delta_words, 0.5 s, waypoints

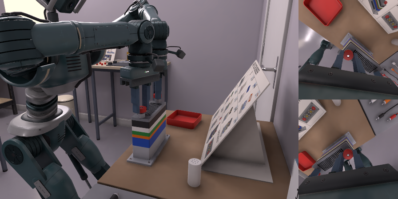R -26 221 635, -1 100 1, -68 0 -73, 28. L 26 221 770, 0 100 1, 9 1 -100, 28. Base. Camera 393, 0 30 95, 100 1 0

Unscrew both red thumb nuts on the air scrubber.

R right 2 ccw 50 tipright 1 close 4 L left 1 near 1 ccw 49 close 3 B500500500
